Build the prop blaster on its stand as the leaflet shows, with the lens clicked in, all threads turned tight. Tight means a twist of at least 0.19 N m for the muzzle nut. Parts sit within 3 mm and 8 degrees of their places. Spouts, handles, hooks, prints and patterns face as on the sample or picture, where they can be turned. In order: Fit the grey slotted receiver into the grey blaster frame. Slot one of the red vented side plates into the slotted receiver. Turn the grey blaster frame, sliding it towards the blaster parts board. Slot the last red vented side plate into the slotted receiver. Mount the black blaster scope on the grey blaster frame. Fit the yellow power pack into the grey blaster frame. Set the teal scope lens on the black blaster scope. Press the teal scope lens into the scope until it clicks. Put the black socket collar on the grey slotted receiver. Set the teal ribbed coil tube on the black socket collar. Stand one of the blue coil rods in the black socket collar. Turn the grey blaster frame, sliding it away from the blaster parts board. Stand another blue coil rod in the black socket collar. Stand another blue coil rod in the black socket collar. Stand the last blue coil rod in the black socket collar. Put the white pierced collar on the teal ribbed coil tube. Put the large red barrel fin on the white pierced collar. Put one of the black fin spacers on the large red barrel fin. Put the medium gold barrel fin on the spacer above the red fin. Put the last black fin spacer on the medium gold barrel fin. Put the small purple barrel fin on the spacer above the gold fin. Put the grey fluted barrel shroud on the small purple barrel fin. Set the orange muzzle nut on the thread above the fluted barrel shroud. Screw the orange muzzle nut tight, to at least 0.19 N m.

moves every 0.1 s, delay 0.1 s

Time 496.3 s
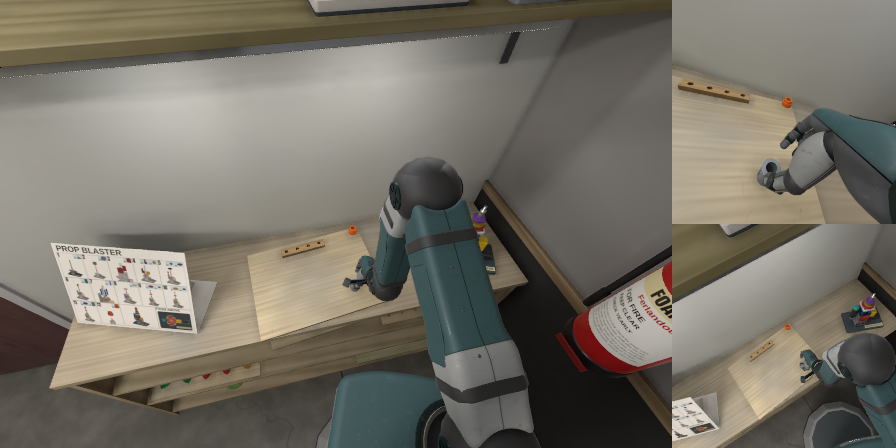C551 R513710363470595506518500598027t515518624i515577626m506543574e529573325 E511551

hold
hold
R500505500
R500511500
R500516500
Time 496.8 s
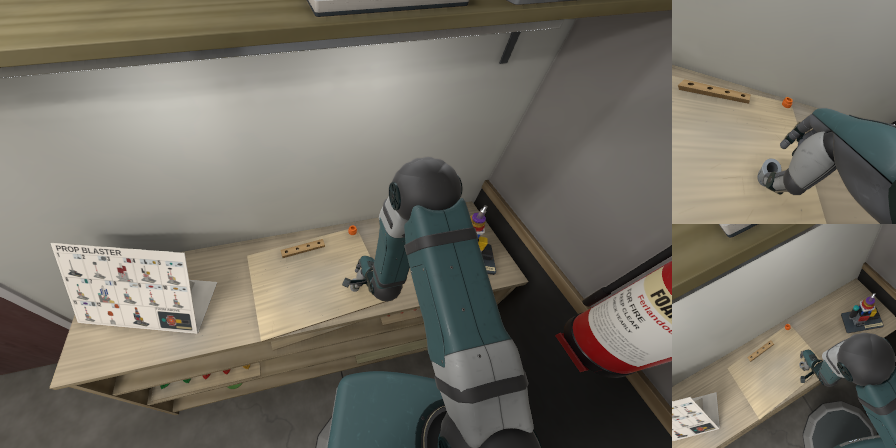C551 R513710364469595506518500598027t515518624i515577626m506543574e528573325 E511551

R500517500
R500514500
R500510500
hold
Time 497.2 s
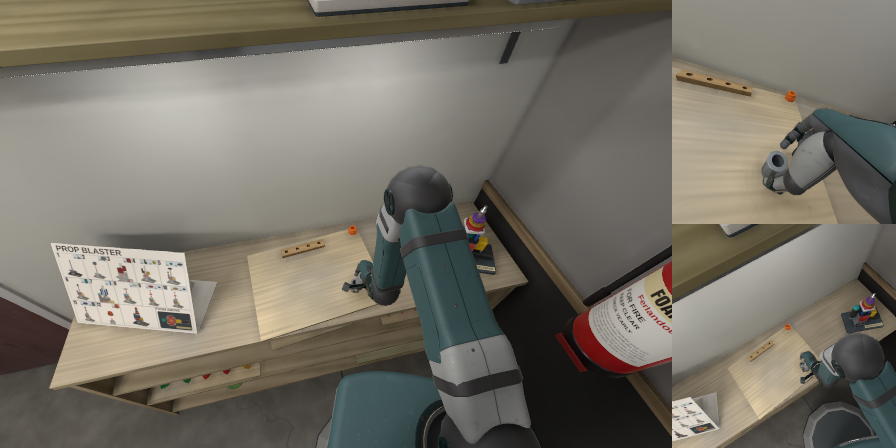C551 R513717364469595506518500598027t515518624i515577626m506543574e528580328 E511551

hold
hold
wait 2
Rt500505500i500495500
hold
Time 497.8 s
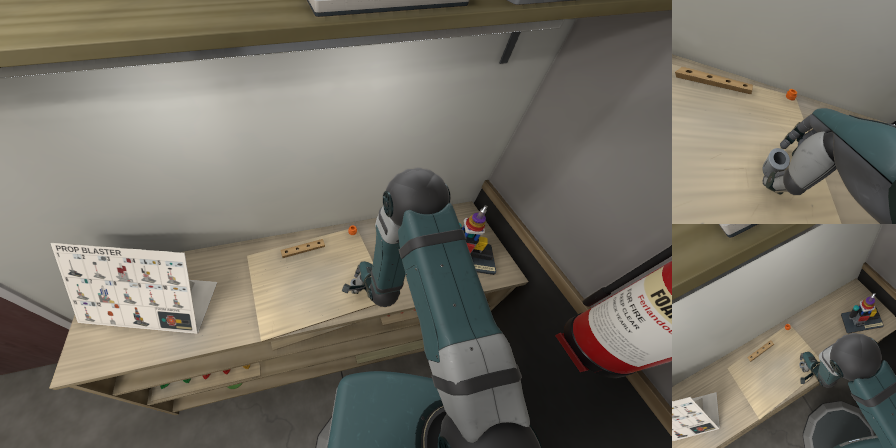C551 R513718363469595506518500598027t515518624i515576626m506543574e528581329 E511551

Rt500505500i500495500
R500501500t500504500i500495500
Rt500504500i500495500
Rt500504500i500494500
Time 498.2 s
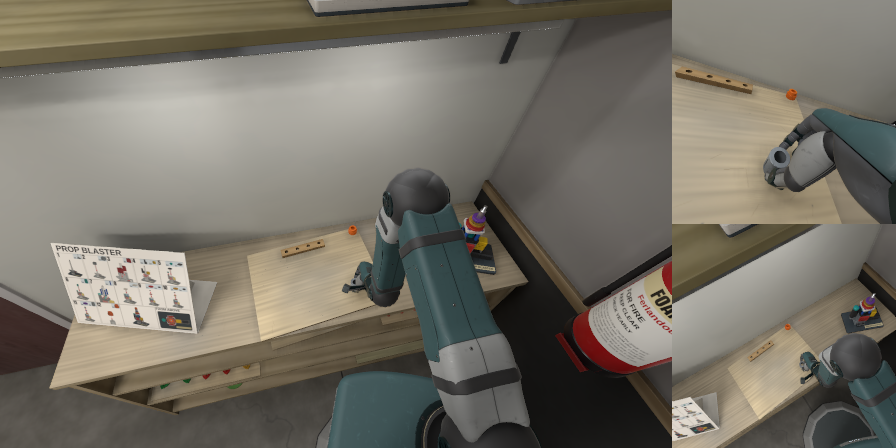C551 R513718363469595506518500598018t515524624i516570626m506543574e528581329 E511551

Rt500501500i500497500
Rt500505499i500494499m500500499
Rt500511497i501489497m500500497
Rt501516496i502484495
Rm500500497
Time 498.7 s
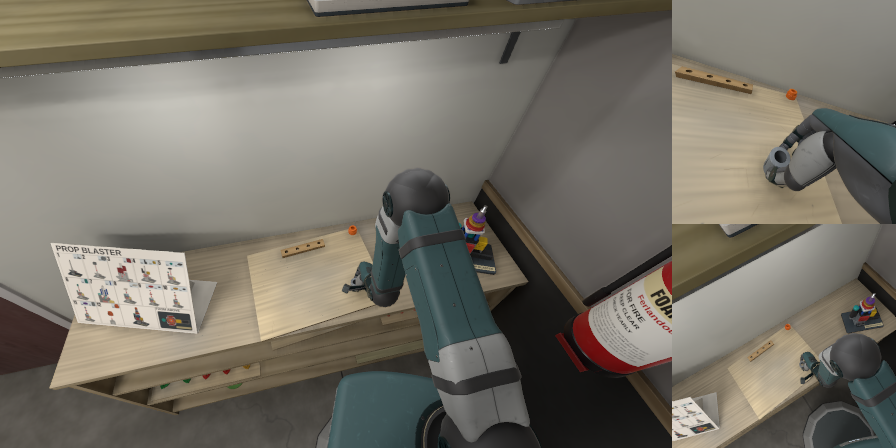C551 R513718363469595506518500598015t515526624i515567626m506543572e528581329 E511551

Rt501517496i502484495m500500497
Rm500500497
Rm500500497
hold
Rm500500497
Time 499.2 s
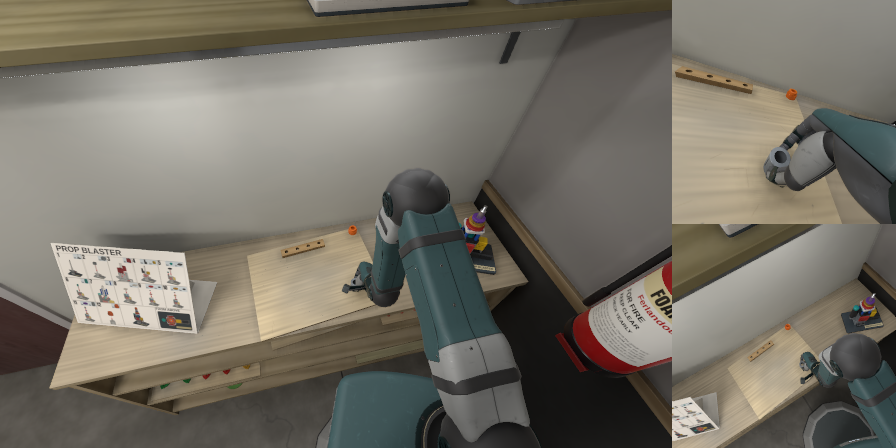C551 R513718363469595506518500598014t515526624i515566625m506543568e528581329 E511551

hold
R501495500m500500497
R502488500
R508482502500502500500
R517478505500504500500m500501499
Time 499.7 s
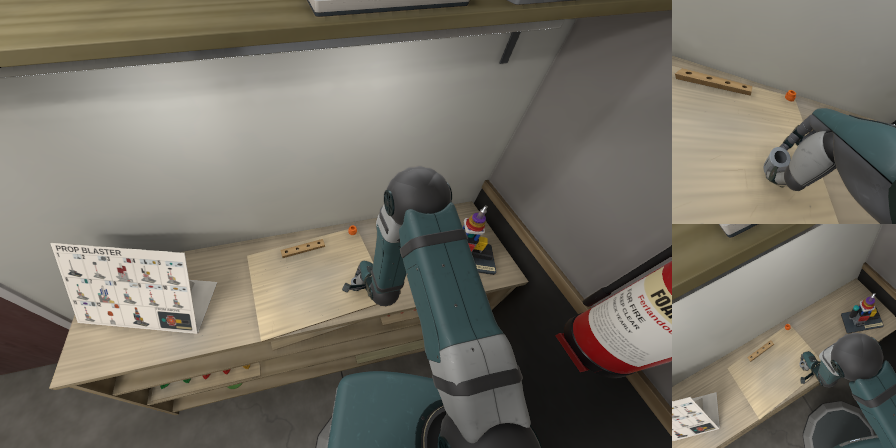C551 R513716364470595506518500598014t515526624i515566625m506543564e528579328 E511551

R529474510500507500500
R539468513500510500500
R546463515500512500500
R549461515500512500500
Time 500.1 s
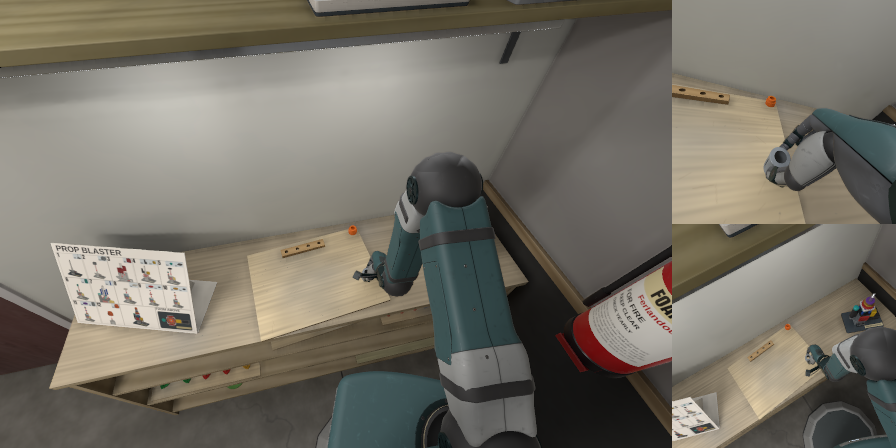C551 R524705367470595509528500596015t515526624i515566625m506544563e536568323 E511551

R551461516500512500500
R551461517500512500500
R551461517500511500500
R552462516500511500500
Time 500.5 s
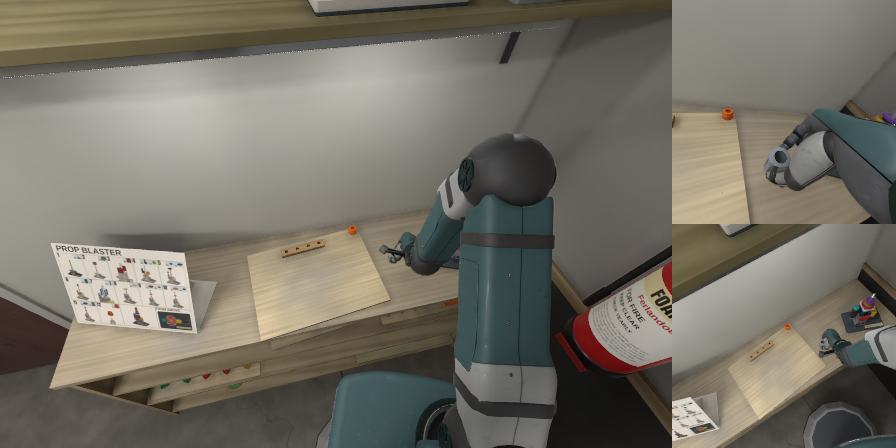C551 R545688374472595514545500589015t515526624i515566625m506544563e548555314 E511551

R553462517500511500500
R553463517500510500500
R553464517500510499500
R554465517500509500500
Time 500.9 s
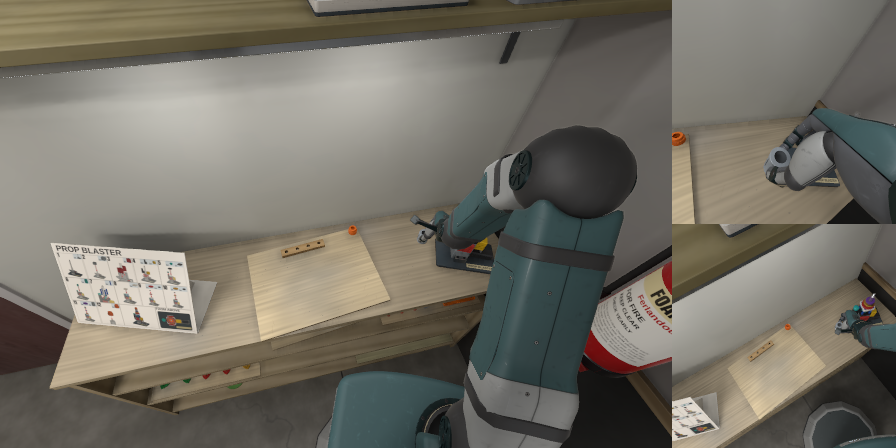C551 R566672382474595519559500581015t515526624i515566625m506544563e556547304 E511551

R554465517500509500500
R554466517500509500500
R553468516500508500500
R550471515500508500500
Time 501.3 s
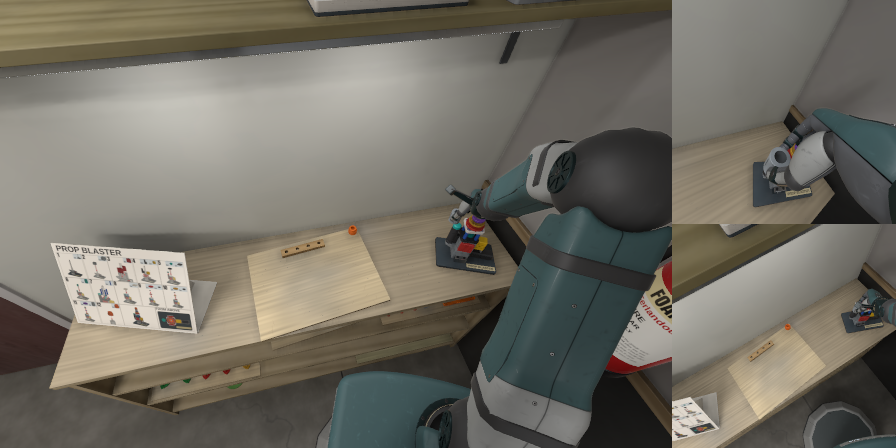C551 R588657389477595522569501572015t515526624i515566625m506544563e562544298 E511551

R542478513501506500500
R532488510501505500500
R522498507501504500500
R514506504
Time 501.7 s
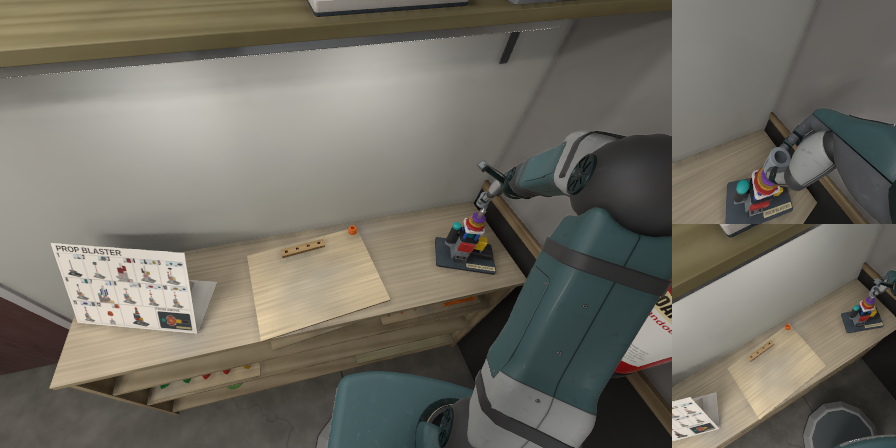C551 R606648395479595524576501565015t515526624i515566625m506544563e567545298 E511551

R508508502
hold
hold
hold
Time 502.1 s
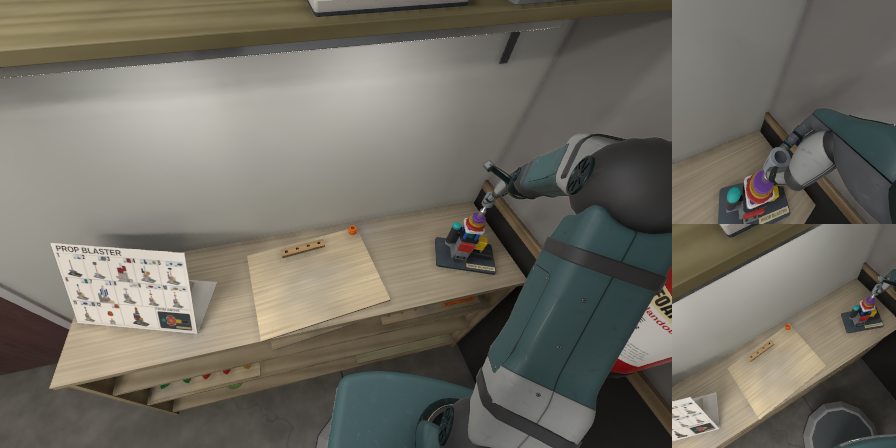C551 R610650397479595525577500564015t515526624i515566625m506544563e569548300 E511551

hold
hold
R500505500503501500500
R500510499505502499500
R500513499
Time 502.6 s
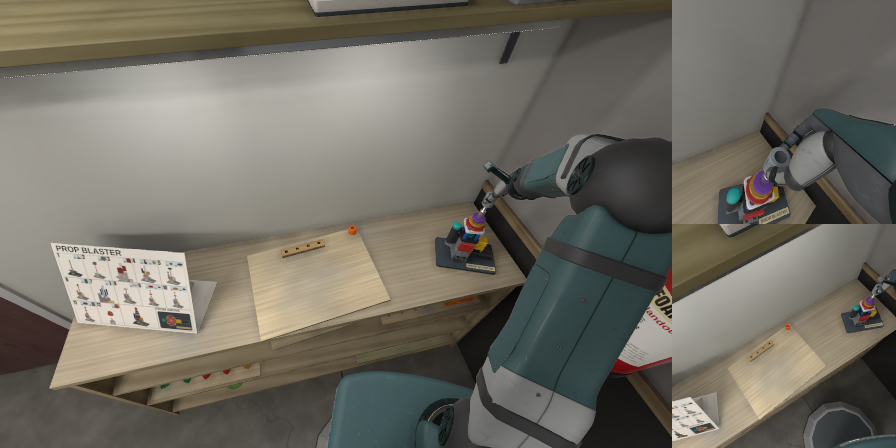C551 R610650397480594527577499563015t515526624i515566625m506544563e569548300 E511551

R500515500
R500521500
R500526500
R500524500
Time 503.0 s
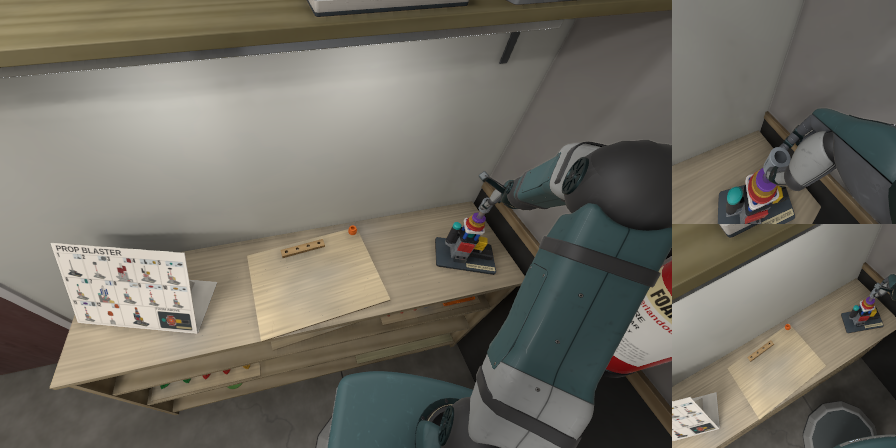C551 R610657397480594530578497562015t515526624i515566625m506544563e570550303 E511551

R500516500
R500508499
hold
hold
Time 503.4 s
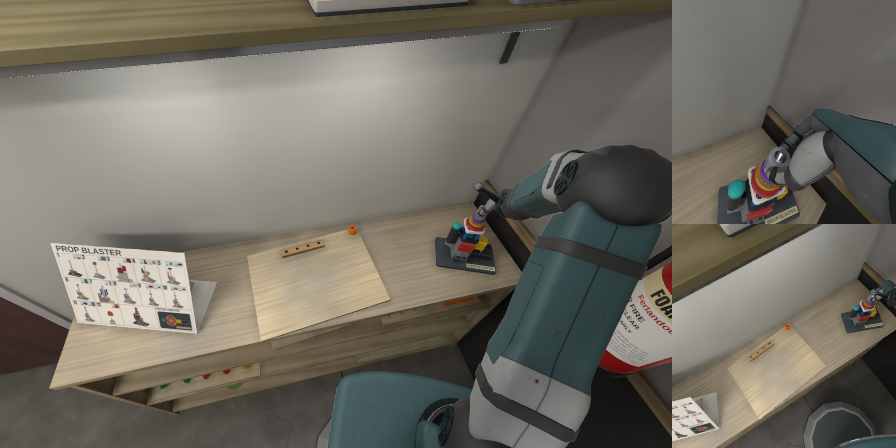C551 R610665396480594530578497562015t515526624i515566625m506544563e572554306 E511551

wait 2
Rt500508498i501492498
Rt500499500i500499500
Rt500498500i500502500
Rt500496500i500504500
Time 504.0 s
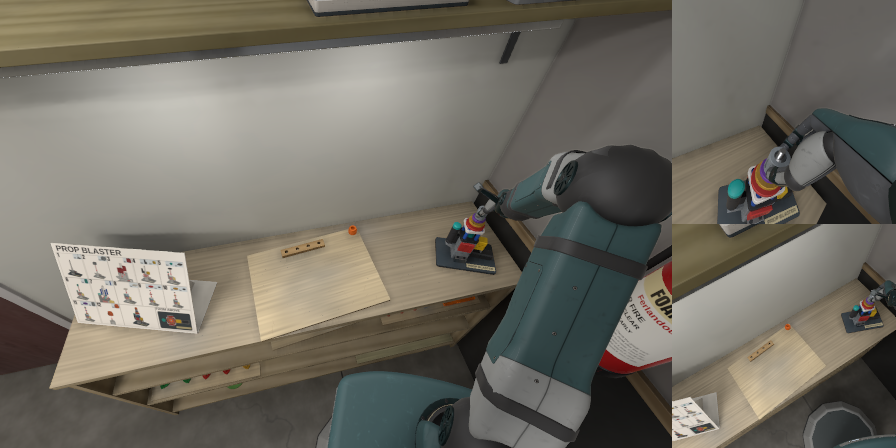C551 R610665396480594529578497562016t515525624i515568625m506544563e572554306 E511551

Rt500495500i500506500m500499503
Rm500500506
Ri500502500m500500506
Rm500500506
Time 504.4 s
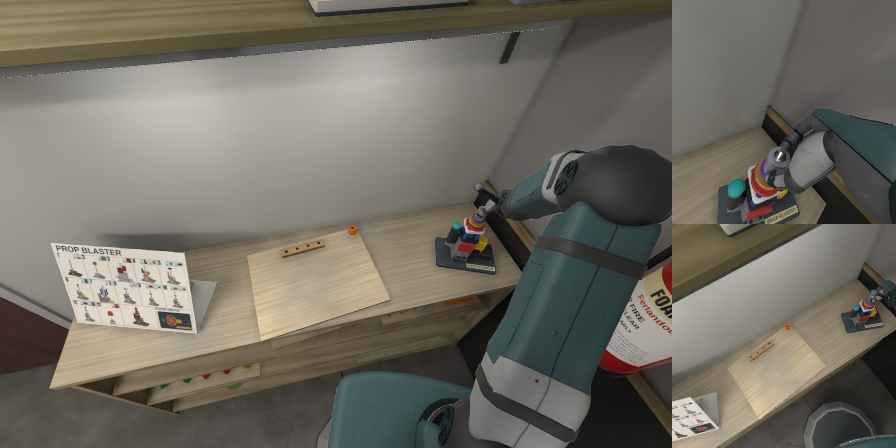C551 R610665396480594529578497562023t515520624i515573626m506544566e572554306 E511551

R499497501m500500505
R498493503500499500500m500499503
R494490506m500500502
R490488508500498500500
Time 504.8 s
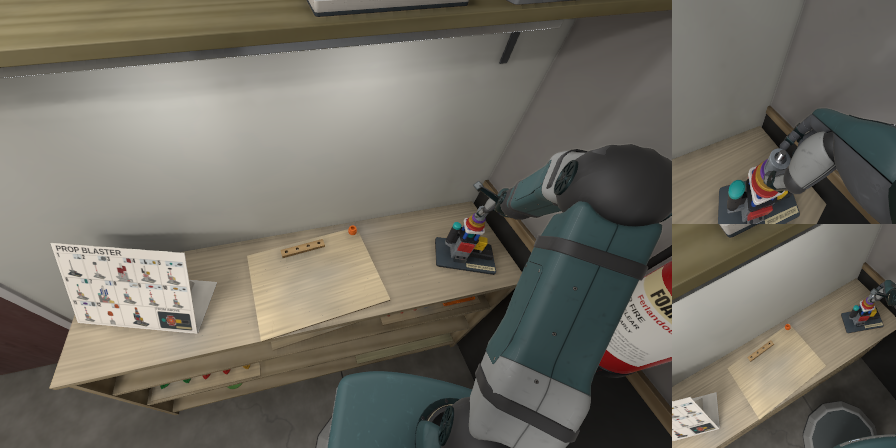C551 R609664397480594529578497563024t515519624i515574626m506543573e572554306 E511551

R487489508500497500500
R487493506500497500500
R490497504
hold
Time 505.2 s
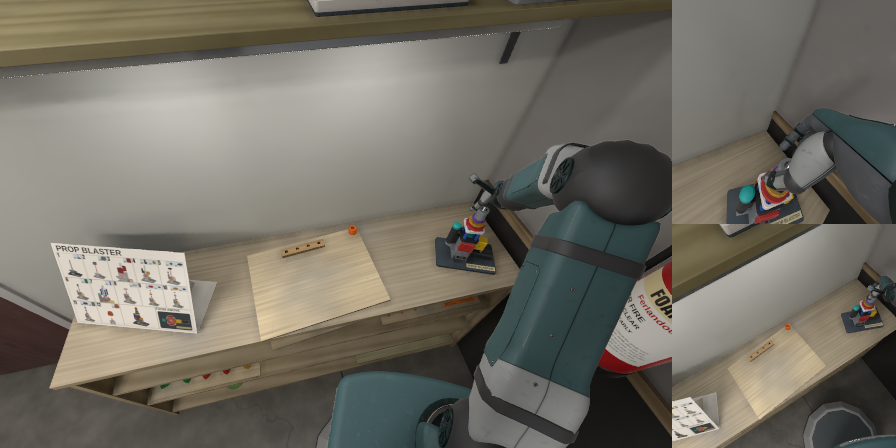C551 R605659400479594529576497565024t515519624i515574626m506543574e569552305 E511551

hold
hold
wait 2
R498503501498496497500t500497500i500504500
R495506502496491493500
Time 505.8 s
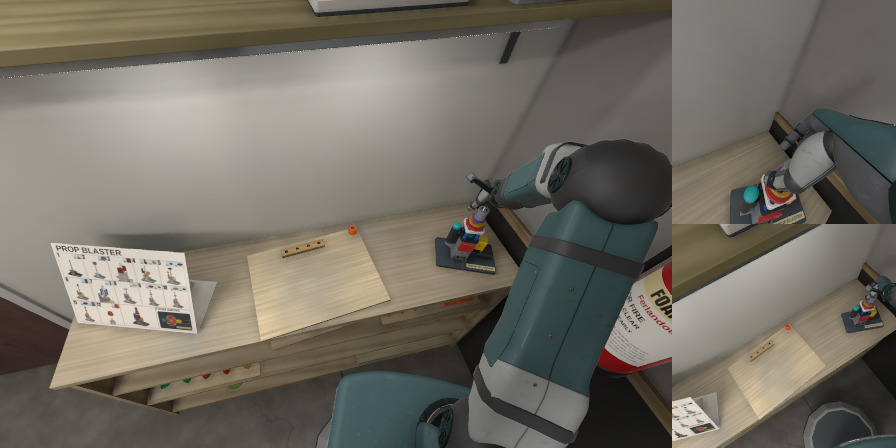C551 R604659400479593529575497566024t515519624i515574626m506544574e569552305 E511551

R492511503493484489500
R490517503490478485500
R488522503488473482500
R488527503487470481500
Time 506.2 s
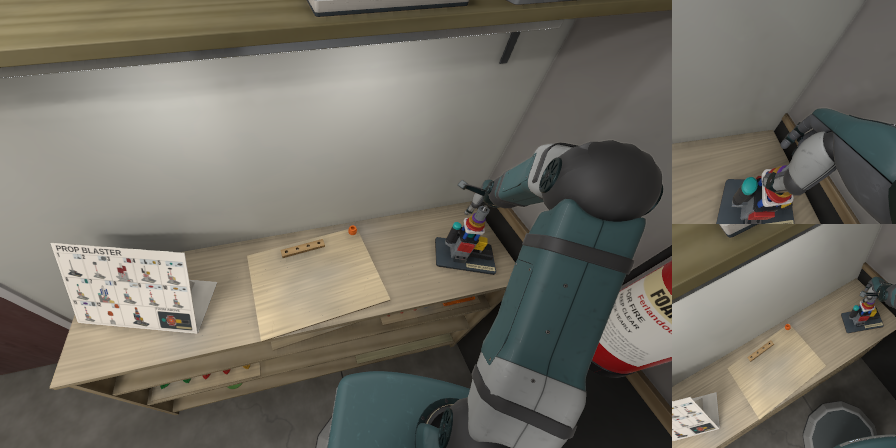C551 R601664401489598515558494581029t515517624i515578626m506544574e568554308 E511551

R490533500488471482500
R492538497489474484500
R496537497492480488500
R498533497495487492500
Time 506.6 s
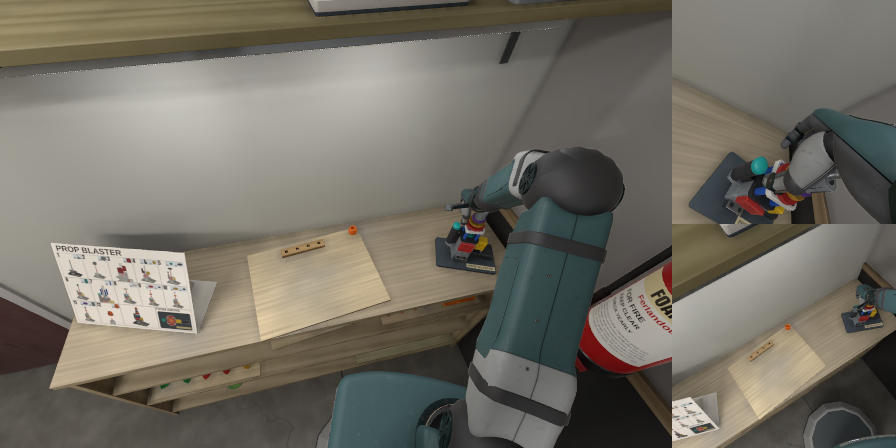C551 R598678400513599498519500598029t515517624i515578626m506544574e568562315 E511551

R499525498498494496500
R499518498
R499509497
R499503495
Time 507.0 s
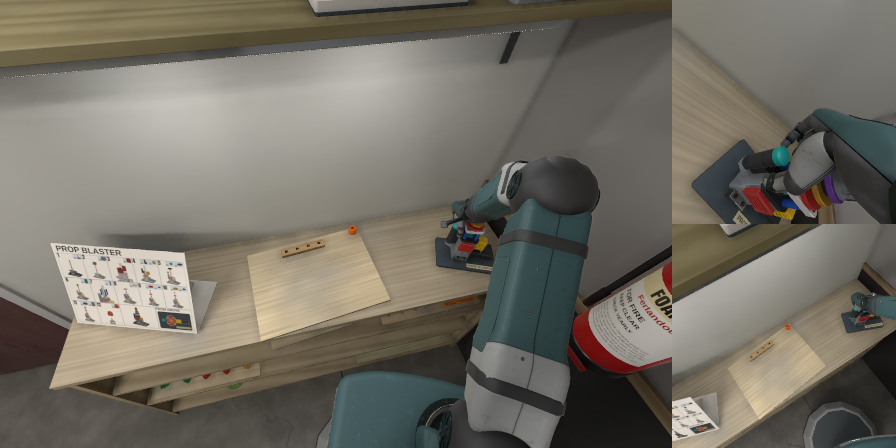C551 R598689399521598495507504600029t515517624i515578626m506544574e569568319 E511551

R499500495
R499499495
R499499496
R500500497
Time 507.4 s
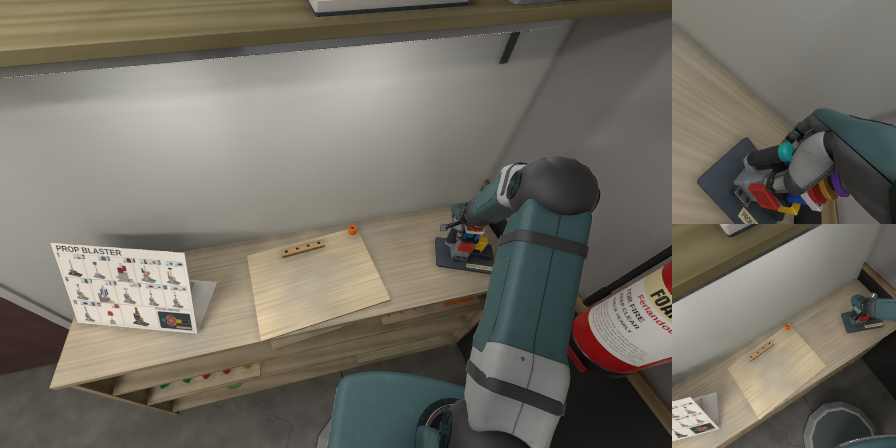C551 R597690397521598495507503600029t515517624i515578626m506544574e569568319 E511551

R500500498i500499500
hold
hold
hold
hold
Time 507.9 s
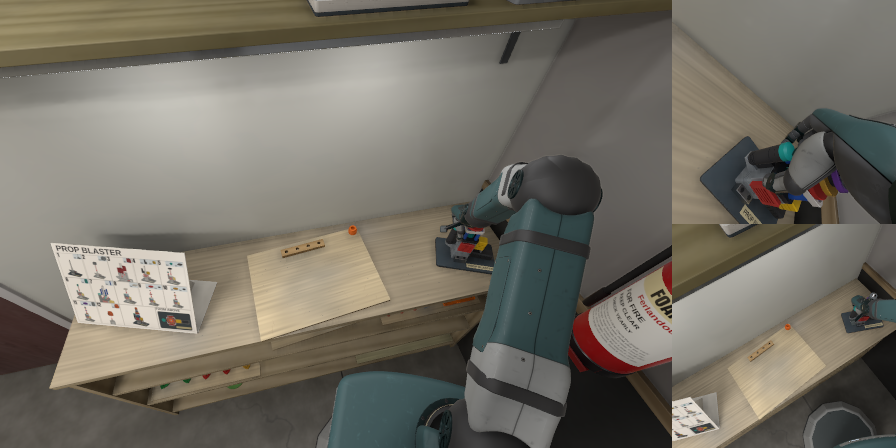C551 R597690396521598495507503600030t515516624i515578626m506544574e569567319 E511551

R500500499i501498500
R500500498
R500500497
R500500497
Ri500497499
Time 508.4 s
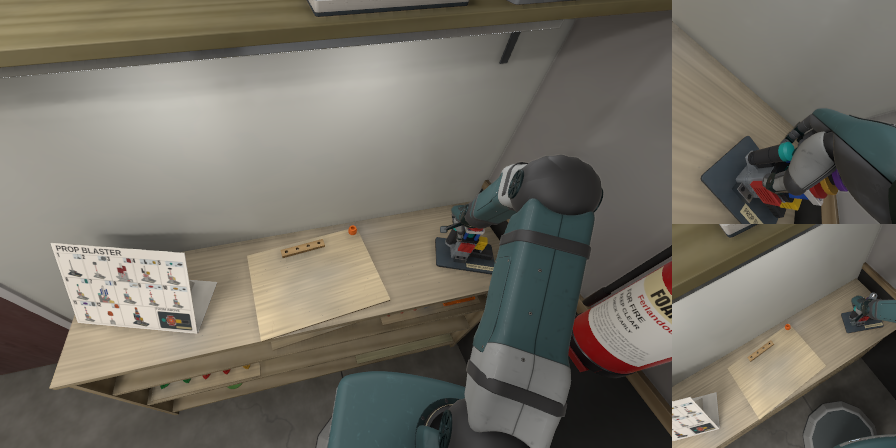C551 R597690396521598495507503600030t515516624i516578626m506544574e569567318 E511551

R500500499
hold
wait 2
R500499501i499498500
R500498503
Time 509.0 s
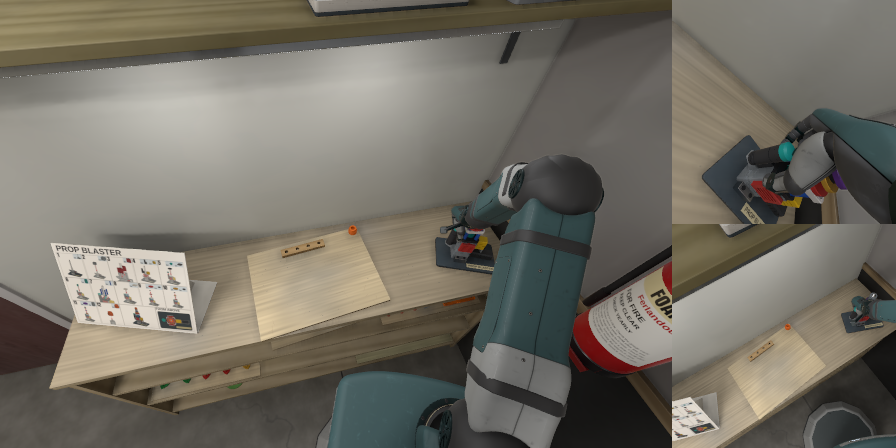C551 R597690395521598495507504600029t515516624i516578625m506544574e569567318 E511551

R501497504
R501497504
R501499503i500501500
hold
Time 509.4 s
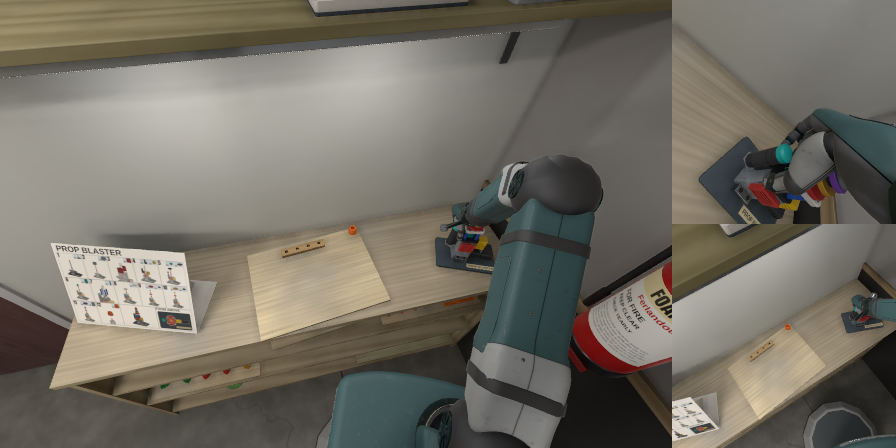C551 R597689397521598495507504600028t515516624i515576625m506544574e569567319 E511551

R500500500
hold
hold
R500492500
R499485500
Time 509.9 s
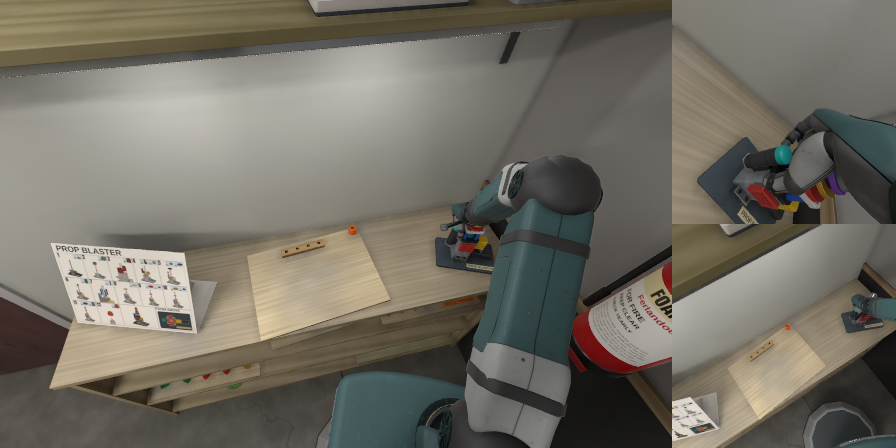C551 R597689397520598495507504600029t515516624i515577625m506544574e569567319 E511551

R496480501500499500500
R490481503500497499500
R479491507501493497500
R467502510501488496500
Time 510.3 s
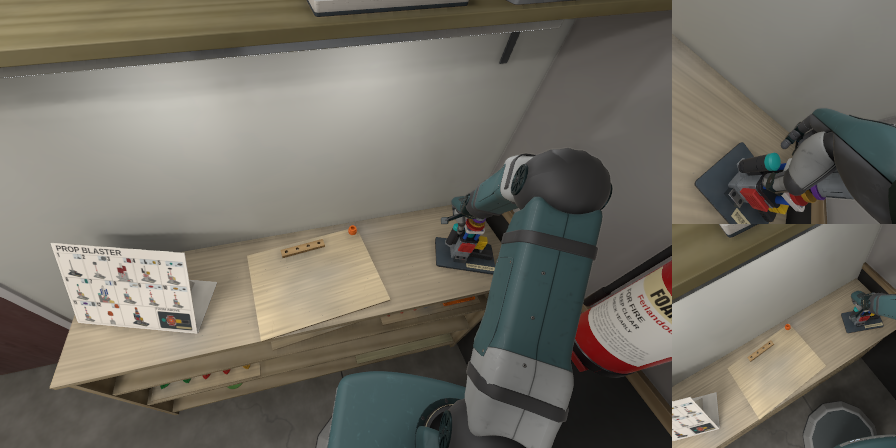C551 R594681398522598496504503600029t515516624i515577625m506544574e567563316 E511551

R454512513502484494500
R445518516503482493500
R440523516503481493500
R438524517503480493500
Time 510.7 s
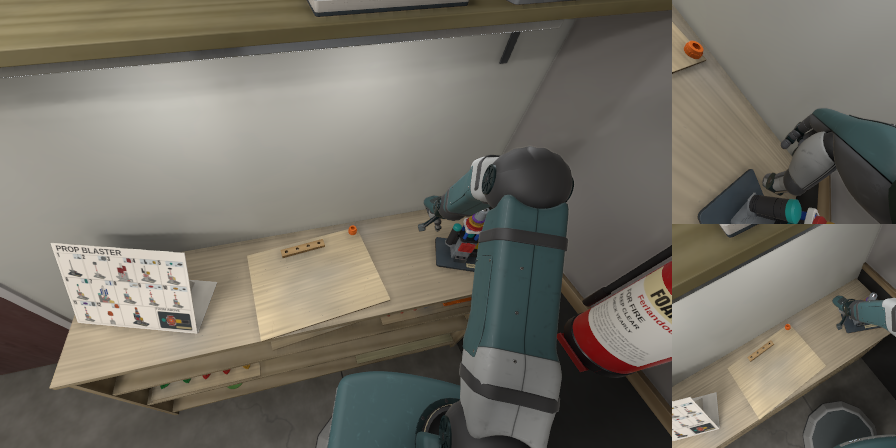C551 R575687404530595505481501598029t515516624i515577625m506544574e559565320 E511551

R438525516504480493500
R438525516505481493500
R438525516505481493500
R438525515505481493500
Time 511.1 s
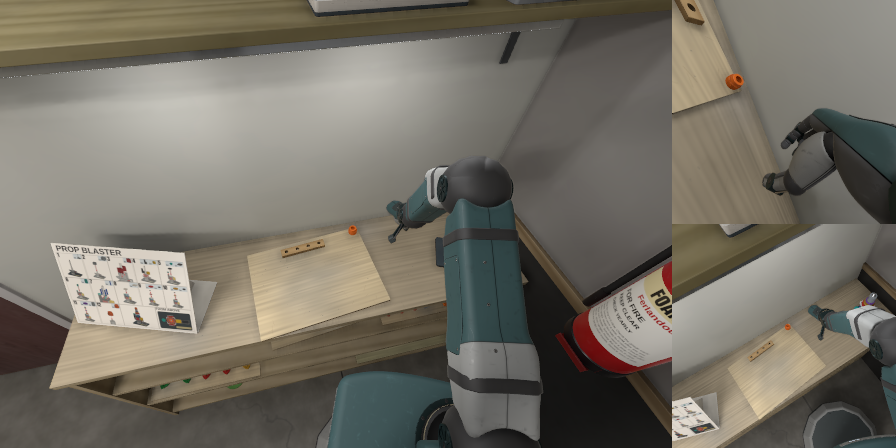C551 R550697412537591520453499589029t515516624i515577625m506544574e547574327 E511551

R438525515505482493500
R439525515505483494500
R445523513505485494500
R454519511505487495500
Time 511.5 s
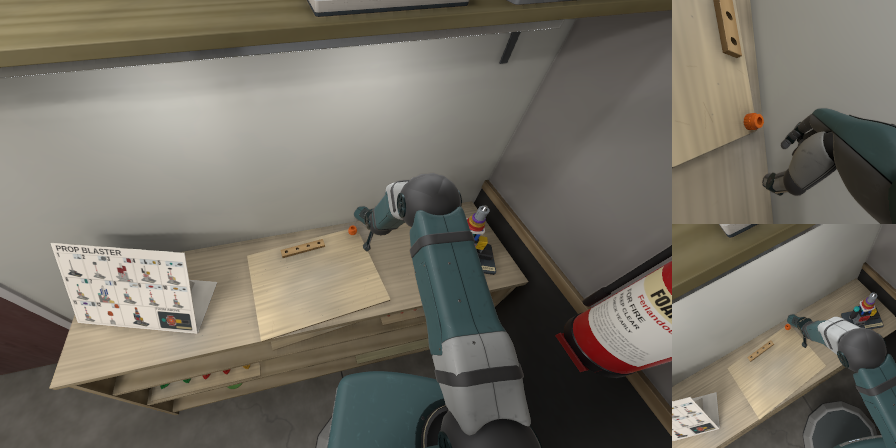C551 R525708419539585536432500573029t515516624i515577625m506544574e535586332 E511551

R466513508504491497500
R478508505502494498500
R488504502501497499500
hold
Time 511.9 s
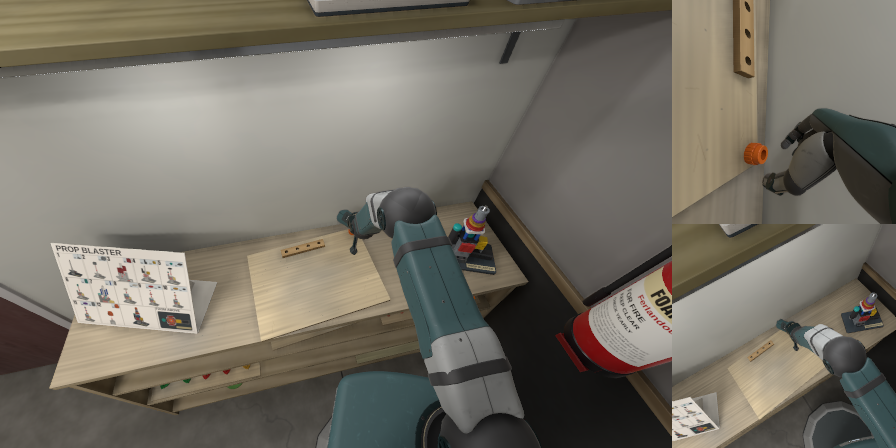C551 R513713423538581544424501565029t515516624i515577625m506544574e527595333 E511551

hold
hold
hold
R500506500
R500512500
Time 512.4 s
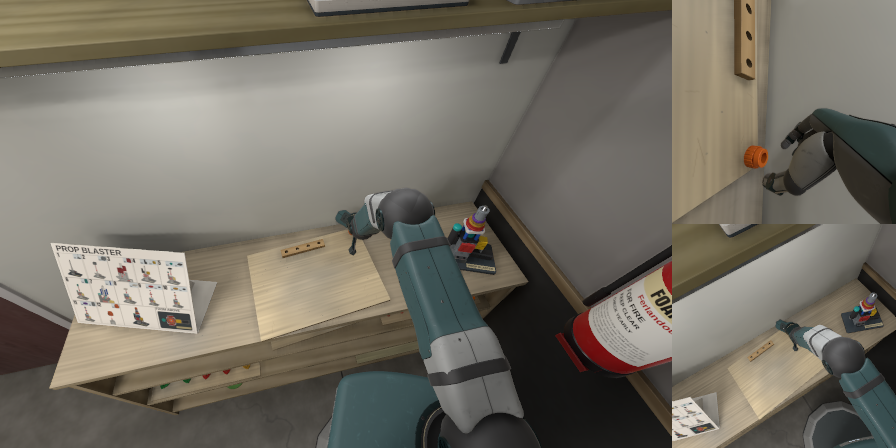C551 R512713423538581545424500564029t515516624i515577625m506544574e527596333 E511551

R499518500
R499520500
R500517500
R500511500
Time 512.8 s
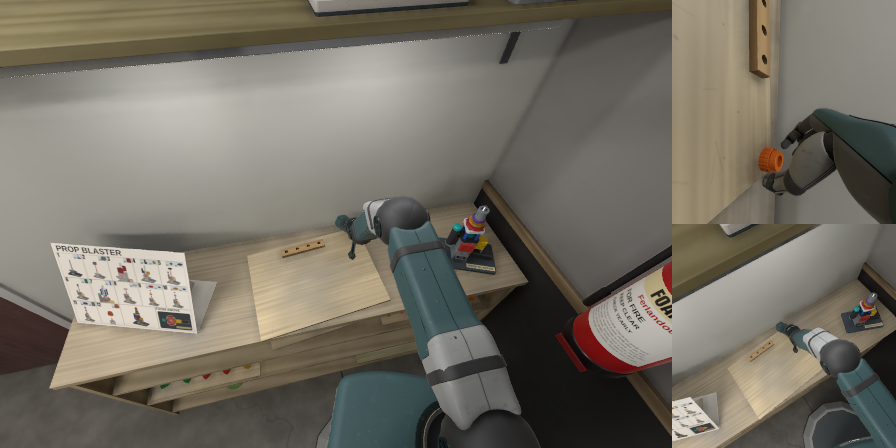C551 R512721423538581545424500564029t515516624i515577625m506544574e526602334 E511551

hold
R500501500
R500500500
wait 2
Rt500505500i500496500
hold
